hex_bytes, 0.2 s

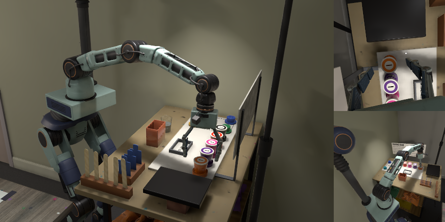R 145 681 1101, -3 99 -12, -97 0 22, 108. Base. Camera 775, 1 41 91, 100 -2 0

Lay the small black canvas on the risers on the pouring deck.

7E78C56ED79280078E37C800800800
